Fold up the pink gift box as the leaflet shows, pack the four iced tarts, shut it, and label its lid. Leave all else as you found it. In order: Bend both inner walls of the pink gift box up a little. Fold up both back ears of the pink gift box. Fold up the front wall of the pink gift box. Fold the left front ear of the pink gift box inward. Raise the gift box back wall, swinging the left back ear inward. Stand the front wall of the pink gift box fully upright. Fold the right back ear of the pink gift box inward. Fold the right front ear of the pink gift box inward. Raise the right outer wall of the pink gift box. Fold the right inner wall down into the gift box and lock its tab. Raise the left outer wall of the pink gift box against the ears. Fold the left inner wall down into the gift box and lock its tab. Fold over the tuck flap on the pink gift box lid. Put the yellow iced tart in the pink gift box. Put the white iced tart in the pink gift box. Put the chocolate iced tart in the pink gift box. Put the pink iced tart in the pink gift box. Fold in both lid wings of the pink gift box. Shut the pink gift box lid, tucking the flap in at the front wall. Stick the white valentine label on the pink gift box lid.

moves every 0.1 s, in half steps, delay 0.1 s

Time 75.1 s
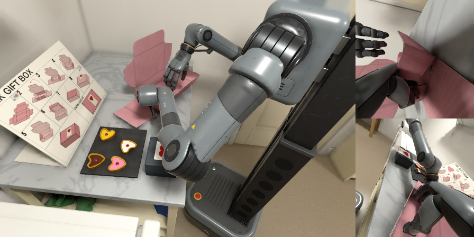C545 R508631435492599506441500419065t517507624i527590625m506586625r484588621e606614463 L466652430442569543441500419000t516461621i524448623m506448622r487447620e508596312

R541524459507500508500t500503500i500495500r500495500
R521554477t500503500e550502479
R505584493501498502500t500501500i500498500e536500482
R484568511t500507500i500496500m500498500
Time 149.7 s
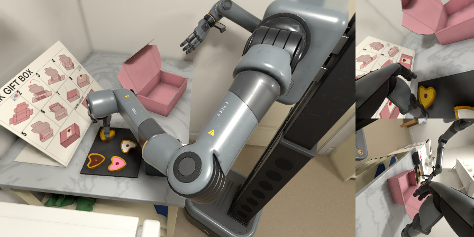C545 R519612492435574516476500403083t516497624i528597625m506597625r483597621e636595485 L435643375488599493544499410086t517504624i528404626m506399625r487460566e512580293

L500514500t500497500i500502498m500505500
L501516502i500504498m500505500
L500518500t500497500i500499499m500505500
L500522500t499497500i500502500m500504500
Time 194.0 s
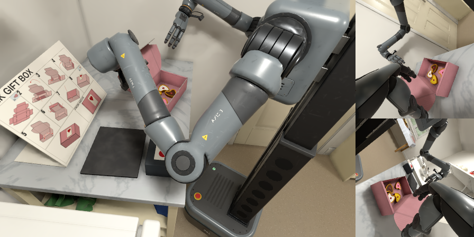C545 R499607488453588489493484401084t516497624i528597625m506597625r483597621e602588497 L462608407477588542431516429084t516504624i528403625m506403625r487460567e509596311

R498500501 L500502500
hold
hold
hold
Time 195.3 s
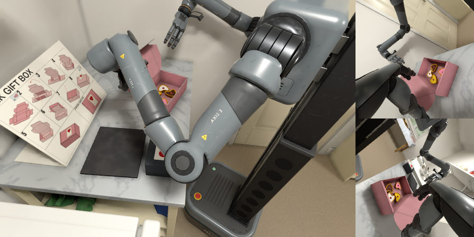C545 R498607488453588489493484401084t516497624i528597625m506597625r483597621e601588497 L462608407477588541431516429096t517512622i529395624m506393625r483407623e509596311

R500502500 L501500502t500499500i500501500m500501499r500499499
R484526493497494504500 L493526516505506502500t500494502i500505501m500505500r500503499
R463560486494486510500i500499500m500499500 L482560538513514502500t500490502i499505501m500506500
R437572494490480510500t501503500i500498500r500499500 L459572550516520500500i500503500m500505500r500505500
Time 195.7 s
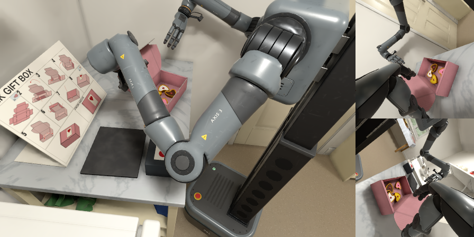C545 R497609487453587488495484401084t516497624i528597625m506597625r483597621e600589496 L461610408478587543430516431096t517512622i529398625m506394625r482398621e509597312

R421562510487476510500t501500500i500499500r500500499 L438562553515524498500t500493501i500500499m500504500r500504500
R425540505490478508500t500502500i500499500m500499500r500498500 L446540551511524499500t499496500i500498499m500504500r500504500
R446522489493482504500t500510501i500494501m500496500r500495500 L469522547508518498500i500498498m500505500r500504500
R472508483t500503500i500497500m500497500r500496500 L492508532t500497500i500503498m500505500r500504500
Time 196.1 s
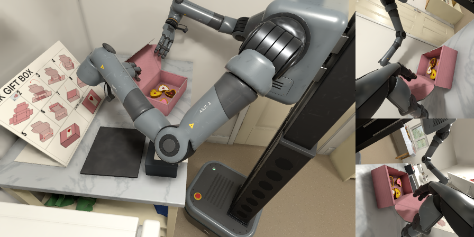C545 R482622487450582473513476404081t517498624i528595625m506596625r483596621e582587492 L451623420487582555420524445082t517502624i528406627m506400625r483404621e502598326

R493500488t500505500i500497500r501494500 L505500513500502500500t500497500m500505500r500504500
Rt500496499i500502499r500499500 L506496503i500506499m500505500r500500501
R503498498t500502500i500497500m500495500r500496500 L505496502498498501500t500497500i500503500m500505500r500499500
R501500497502502499500t500503500i500496500r500496500 Li500504500m500505500
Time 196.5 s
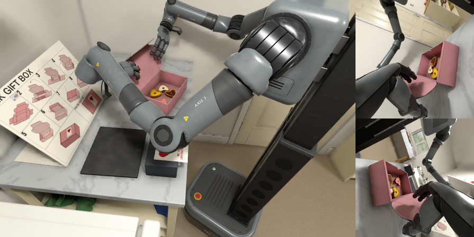C545 R478623484450581470517475405073t517503624i528591625m506593625r484590621e576585490 L451624424490582557418525449074t517498624i528409625m506407625r483408621e499597331

R503498496502504499500i500495500m500495500r500495500 L503500498500496500500t500497500i500504500m500505500
R506496494502504499500t500499500i500496500m500495500r500495500 L506496499500496500500m500505500
R508496493503506501500i500496500m500495500r500496500 L509494500498496501500t500497500i500504500m500505500
R506496494504510500500i500495500m500495500r500495500 L509496500495490503500t500492500i500504500m500505500
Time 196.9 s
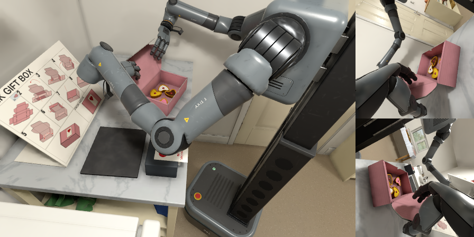C545 R479623484450582472514476404066t517505624i527587625m506587625r484586621e578587490 L452623425488582556419525447066t517496624i527414625m506413625r483407621e500598330

R507496492507518496500i500495500m500495500r500496500 L512496500493482504500t500491500i500504500m500505500
R508494489509522495500t500499500i500495500m500495500r500499500 L514496501491478505500t500503500i500504500m500505500
R509494488511524496500i500495500m500495500r500501500 L516494500489476504500i500504500m500505500
R509494488511528496500i500495500m500495500 L517492502487472505500i500505500m500505500
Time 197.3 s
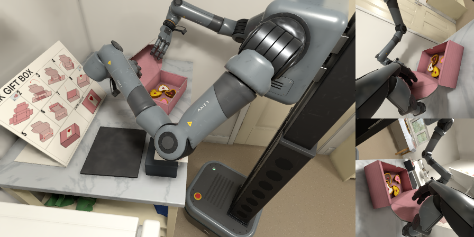C545 R480622482449584482503480402064t517501624i527581625m506581625r484582621e585590491 L453623424480584550425520437056t517491624i527418625m506419625r483406621e503599326

R508494486513532495500t500505501i500498500m500499500r500499500 L518494504488468507500t500499500i500501500m500501500r500501500
R508494486513532495500t501517500i500494499m500498499 L516494505488468507500t501486500i500506499m500502499r500503500
R507494484513530495500t501528499i499489498m500495499r500496500 L515494506487470505500t502474498i499511498m500504498r500504501
R505494484510526494500t502531497i499487497m500494498r500496500 L513496507489474504500t502469496i499514497m500507498r500505501
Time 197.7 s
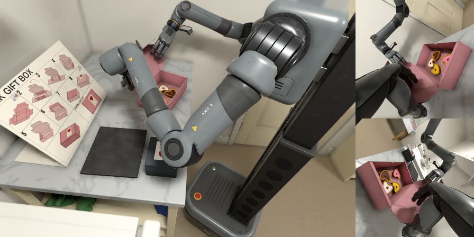C545 R482621480451587501480490402059t516502624i526577625m506578624r484583621e593593491 L456621424467587536440510421057t516496624i526422625m506422625r483407621e507600322

R500496484507522496500t501526497i499488498m500492499r500496500 L512496509491478505500m500505499r500505500
R498498485508520498500t501518496i499489498m500490499r500497500 L512498509493480504500t502478494i499513497m500512499r500504500
R499500487508518498500t501515496i499490499m500490499r500496500 L509500509493482504500t501484495i499511498m500512499r500504500
R500498491r500496500 L507500505t501486496i499510498m500511499r500504500
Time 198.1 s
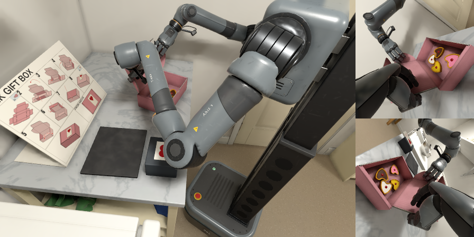C545 R483620478455588515463497407020t518529622i525562622m506569623r485578621e597595490 L458620425459588523455502411019t518469621i525437622m506430623r484412621e509602322

Rt501514496i499491499m500490499r500496500 L505498504498496501500t501489497i499508499m500508499r500504500
Rt498491503i501512503m500505502r501492500 L501500502t498513505i501487504m500494502r501510500
Rt498487504 Lt498516506i501484505m500492503r501516500
R500500500500500500500t498484504i501515503 L500500500t498518505i501484504
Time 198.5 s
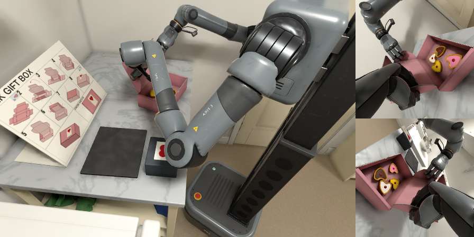C545 R483619477456588519459499409004t518537620i524555622m506559622r485573621e598595490 L459620426457588519459500409003t518462620i524445622m506441622r484418621e509602322

Rt499490502i500505501 L502500499t500511502i500495501
R501502497501502497500 L504500500498498501500i500501499
R500502496503506496500t500504500r500496500 L505500502498496501500t500495499i500505499m500502500r500504500
R501500493505508497500t501514498i500497499m500499500r500495500 L508498502497494499500t500492499
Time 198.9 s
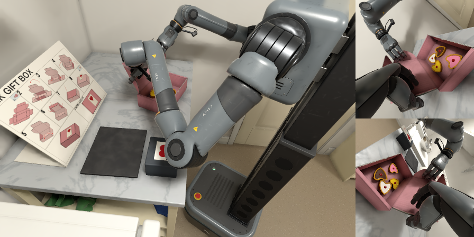C545 R483620477457588519459499409032t516519625i525568625m506568624r486568621e597595490 L460620425456588519460500408033t516481625i526431625m506433625r485432621e510602322

R501498490504508500500t502522495i499493498m500497499 L509496504496492500500t501493499i500504500m500505500r500505500
R500496488503508498500t503528492i499488497m500494499 L508494507497492502500t501496499i500499500m500501500r500505500
R501494490503508498500 L507492505497492502500t501491498i500502499m500501499
R501492490503506498500t502518493i499492498m500496499 L507492505497494502500t501482495i499507498m500503498
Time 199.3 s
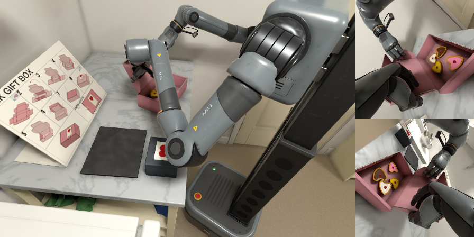C545 R484619476460588524453503412012t517535622i525562623m506565623r486563621e597596489 L461620426455588514465497406023t517476624i525435624m506436625r486437621e510603324

R501492490502506499500t501510496 L507492505498494501500t502479494i499509497m500504498r500501500
R500490491503506501500t501511495i500494498m500498499 L507492505498494501500t503475491i499511497m500506498
R501494493503506501500t502514495i499490497m500495499r500498500 L506494506498494501500t502481492i499508497
Rt502514494r500495500 Lt502484494i499507498m500505499r500503500
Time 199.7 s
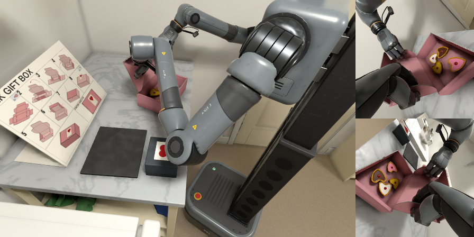C545 R484618474461588528449505414000t518543619i525558623m506561623r486563621e597596489 L462618427454588510469495405002t518460620i524443622m506440623r486439621e510603325

Rt502514494i499489496m500495499 Lt501486495i499508497m500504499
Rt502516493i499487495m500495499r500495500 Li499509497m500504499r500504500
Lt502485494i499511497m500505499r500504500
Lt502484493i499512496
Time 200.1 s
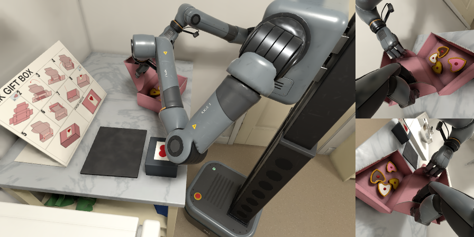C545 R484618474462588529448505415000t518544620i525558623m506558623r486559621e597597488 L463618427453588509471495404000t518458620i524443622m506443622r486442621e510604326

Rt502517492i499487495r500496498 Lm500505499
R500498500t502518492 Lt502482492i499512495m500506498r500502500
Rm500495498 L502498499
Lt502481492i499512495r500505498
hold
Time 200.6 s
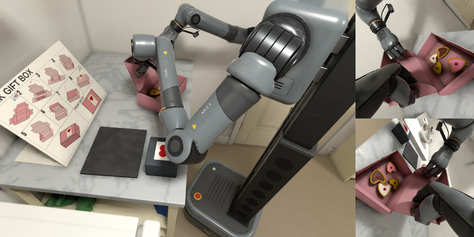C545 R484618474462588529448505415000t518544620i524558623m506558623r487557621e597597488 L463618427453588509471495405000t518458621i524444623m506444623r487444622e510604326

hold
hold
R504498500 L503496501
Rr500498499
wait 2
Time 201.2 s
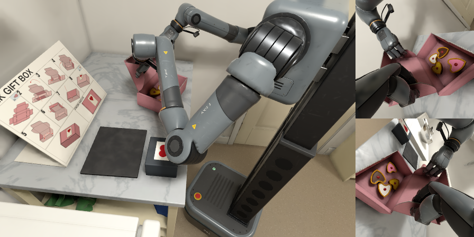C545 R484617474462588529448505415000t518544621i524558623m506558623r487557621e597597488 L463617427453588509471495405000t518458621i524444623m506444623r487445621e510604326

R515506494507500512500 L514506492506500515500t503480491i499513495r500503499
R530512488513500527500 L529512486511500528500
R539514483514500533500 L539512483516498532500
R538512481514500533500 L537510484517498534500
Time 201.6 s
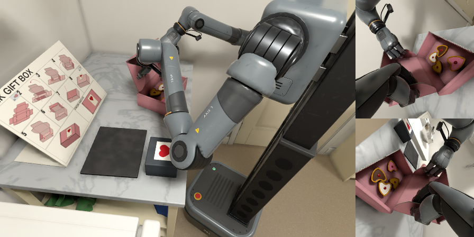C545 R487619473454582533447504415000t518544621i524558623m506558623r486558621e605599487 L465619426445582513471495404000t518458621i524445623m506444623r487445621e515605321

R532516484516500532500 L533516486517500534500
R527520487516500532500 L527518487516500532500
R525522488514500533500 L525520488516498532500
R527522487515500535500 L527520487515498535500
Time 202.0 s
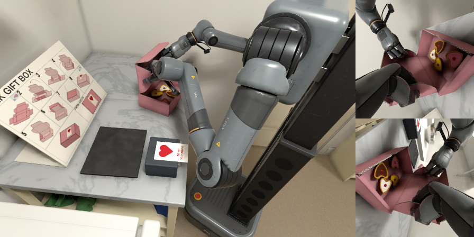C545 R493621470436564541447501415000t518544621i524557623m506558623r486558621e622604479 L472621423427564522472500404000t518459621i524445623m506444623r487445622e532608312

R527524487515500535500 L527522487515500535500
R525526488514500533500 L524524489515500535500
R522528490516500532500 L520526491516500532500
R519530489516500532500 L518528492516500532500
